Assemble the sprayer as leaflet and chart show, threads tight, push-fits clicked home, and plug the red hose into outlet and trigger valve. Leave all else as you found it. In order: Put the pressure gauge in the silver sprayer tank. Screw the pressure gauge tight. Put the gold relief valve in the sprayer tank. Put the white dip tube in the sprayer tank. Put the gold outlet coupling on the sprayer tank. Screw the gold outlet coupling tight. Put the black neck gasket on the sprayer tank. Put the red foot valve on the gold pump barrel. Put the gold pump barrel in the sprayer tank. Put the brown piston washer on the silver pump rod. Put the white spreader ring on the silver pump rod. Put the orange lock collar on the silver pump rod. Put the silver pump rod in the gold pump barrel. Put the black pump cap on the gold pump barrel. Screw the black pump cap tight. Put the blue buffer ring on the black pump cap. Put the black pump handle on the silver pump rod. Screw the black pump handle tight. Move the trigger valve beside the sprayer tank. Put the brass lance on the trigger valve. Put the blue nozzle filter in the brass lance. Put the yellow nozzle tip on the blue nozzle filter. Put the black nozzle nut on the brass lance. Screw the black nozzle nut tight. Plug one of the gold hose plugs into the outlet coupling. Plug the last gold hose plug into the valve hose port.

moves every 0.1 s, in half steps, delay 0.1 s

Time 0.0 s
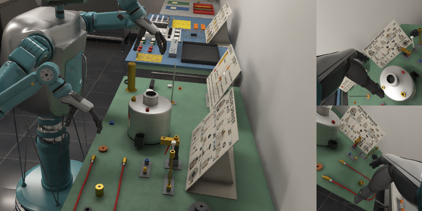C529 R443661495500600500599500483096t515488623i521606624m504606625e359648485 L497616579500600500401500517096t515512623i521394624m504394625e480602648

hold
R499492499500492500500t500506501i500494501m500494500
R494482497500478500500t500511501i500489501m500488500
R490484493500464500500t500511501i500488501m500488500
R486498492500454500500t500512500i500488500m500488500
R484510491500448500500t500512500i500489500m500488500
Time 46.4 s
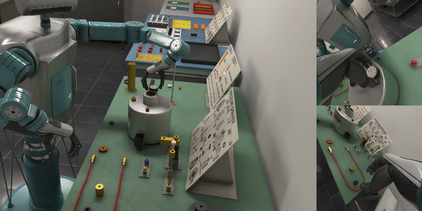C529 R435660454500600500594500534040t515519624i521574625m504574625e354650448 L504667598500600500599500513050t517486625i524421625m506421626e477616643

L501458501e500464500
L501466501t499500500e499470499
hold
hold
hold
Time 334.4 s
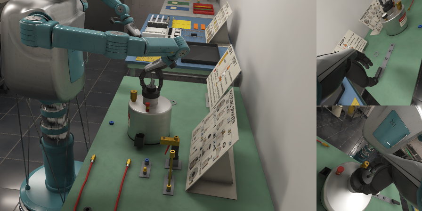C529 R502658579500600500405500531054t515512625i524581625m506581625e467600542 L474657704500600500418500558040t515481624i524426625m507425625e395576739

R500500500500504500500t500505500i500495500m500495500
Rt500504500i500495500m500495500
R500500500500502500500t500504500i500495500m500495500
R500500500500504500500t500504500i500495500m500495500
R500500500500510500500t500505500i500501500m500500499
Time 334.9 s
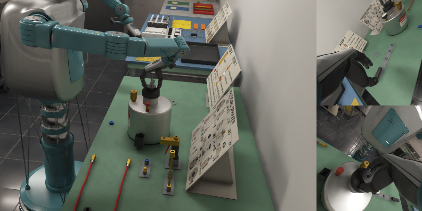C529 R502658579500600500406500534040t515519625i524573625m506574626e467600541 L474657704500600500418500558040t515481624i524426625m507425625e395576739

R501502499500542500500t500503499i500499500m500498499
R501502499500580500500t501507498i499497499m500496498e484500409
R500502500501604499500t502511498i499492499m500493499
R500500500501614499500t502511498m500492498e459492377
R501500499501618499500
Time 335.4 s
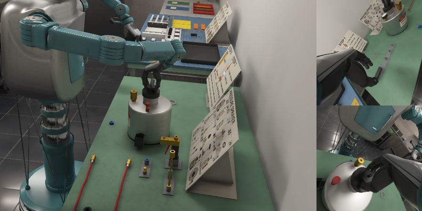C529 R502658579501600499434501575036t515522624i524573625m506573625e464600524 L474657704500600500418500558040t515481624i524426625m507425625e395576739

R503500500503616500500t501511498
R503498500503600500500e461460433
R503500500503584500500e476440464
R503500500501576499500
R503500500501570499500
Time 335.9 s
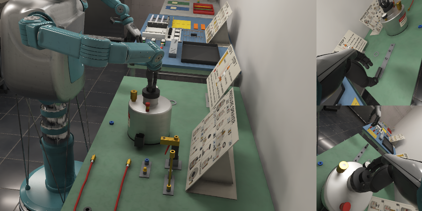C529 R502658579500600499524501597036t516521624i525572625m506572625e454592503 L474657704500600500418500558040t515481624i524426625m507425625e395576739

R501500499501562499500e496460502
R501500499500560500500e497490497
R501500499500562500500
R503500500500572500500t500508499i499496499m500496499
R503500500501584499500t500509498i499495499
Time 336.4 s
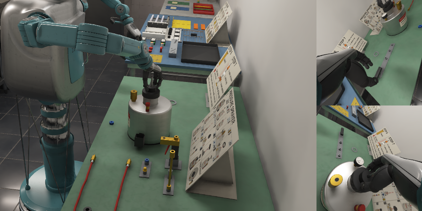C529 R502658579500600499574501567035t516521624i525572626m506572625e452584502 L474657704500600500418500558040t515481624i524426625m507425625e395576739

R503500500501594499500e525518535
R504500498501606499500t500511498i499494499m500495499
R504500498500614500500t500513498e544512579
R504500498500618500500t501513498
R501500499499600499500
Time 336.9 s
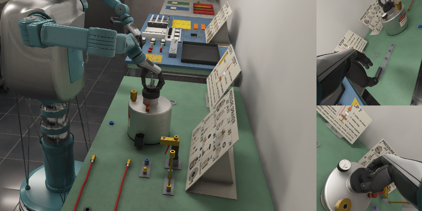C529 R502658579500600500599501484036t515520624i525570625m507571625e460589514 L474657704500600500418500558040t515481624i524426625m507425625e395576739

R501500499499556499500
hold
hold
R501500499
R501500499499498501500t502509499i499497499m500497499
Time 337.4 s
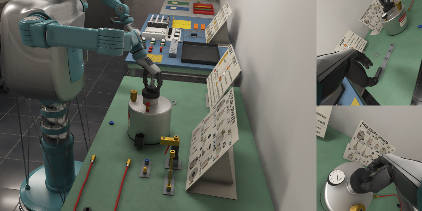C529 R502658579500600500581500442036t514520624i524570625m507571625e464592525 L474657704500600500418500558040t515481624i524426625m507425625e395576739

R501500499499494501500t500501500i500499500m500499500e499490499
R501500499500492500500t500499500i500501500m500501500
Rt500499500i500502500m500502500
R501500499500482500500t500499500i500503500m500503500
R500498500499444501500t500498500i500503500m500503500
